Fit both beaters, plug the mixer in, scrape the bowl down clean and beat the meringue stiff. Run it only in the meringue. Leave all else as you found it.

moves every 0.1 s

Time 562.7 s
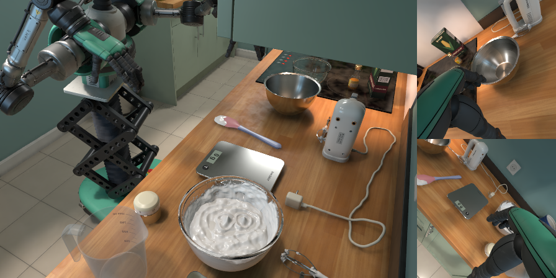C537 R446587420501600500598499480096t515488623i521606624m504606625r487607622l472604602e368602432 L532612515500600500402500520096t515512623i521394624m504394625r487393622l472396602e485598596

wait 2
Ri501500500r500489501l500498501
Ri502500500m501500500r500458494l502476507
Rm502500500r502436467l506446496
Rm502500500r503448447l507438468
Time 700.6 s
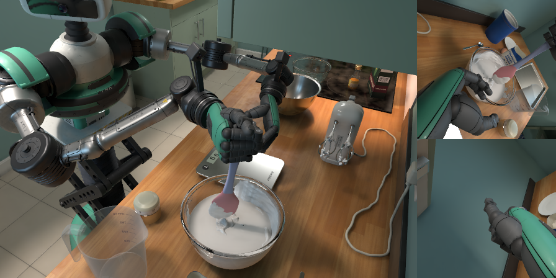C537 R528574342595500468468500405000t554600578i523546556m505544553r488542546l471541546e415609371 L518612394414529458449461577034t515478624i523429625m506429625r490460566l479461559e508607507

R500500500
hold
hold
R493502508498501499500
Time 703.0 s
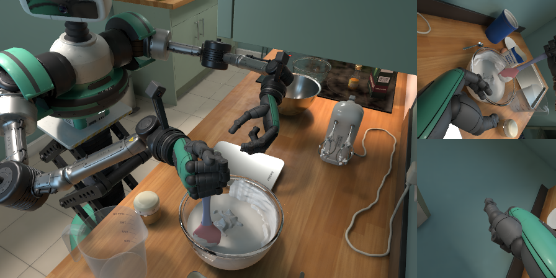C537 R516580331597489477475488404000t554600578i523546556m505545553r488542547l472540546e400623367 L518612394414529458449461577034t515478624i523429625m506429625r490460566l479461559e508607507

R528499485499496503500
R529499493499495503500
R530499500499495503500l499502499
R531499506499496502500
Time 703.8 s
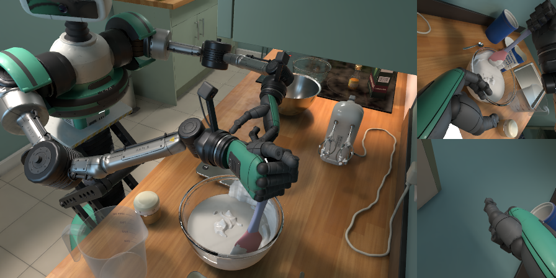C537 R541581333599495489488486402000t554600578i523546556m505545553r488542546l471541544e418615375 L518612394414529458449461577034t515478624i523429625m506429625r490460566l479461559e508607507

R521499523499495501500
R518500525500496501500
R516499527500496501500e510497509
R513499528501496500500e508497507
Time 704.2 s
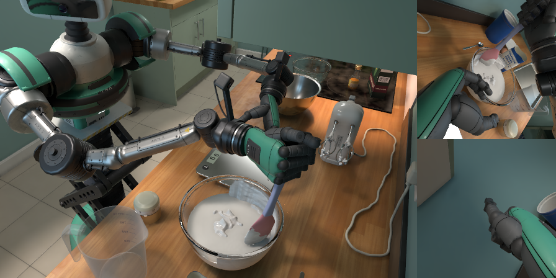C537 R549581344600497496495485401000t554600578i523546556m505545553r488542546l471541544e424614380 L518612394414529458449461577034t515478624i523429625m506429625r490460566l479461559e508607507

R510500530502496500500
R506500531502496500500
R502500531502496500500
R498499531503496500500
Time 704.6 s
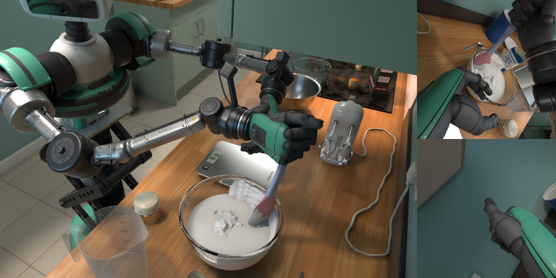C537 R552581358600496501501488401000t554600578i523546556m505545553r488542546l471541544e426616382 L518612394414529458449461577034t515478624i523429625m506429625r490460566l479461559e508607507

R494499531503496501500e497505498
R490500530502496501500l500501499e494506496
R487500529501496500500e493509496
R485500528501497499500e491510495
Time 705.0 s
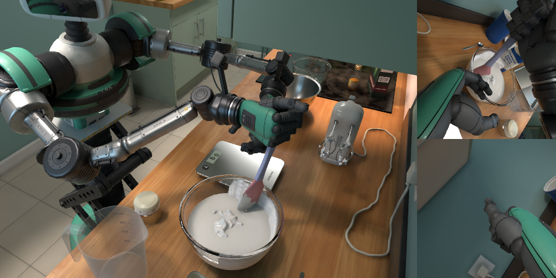C537 R549581371600497507507490401000t554600578i523546556m505544553r488542546l471541544e423619381 L518612394414529458449461577034t515478624i523429625m506429625r490460566l479461559e508607507

R482500527501497499500e490510494
R479499525500496499500e488511493
R477499522501496498500e486511493
R474499519501496498500e484510492
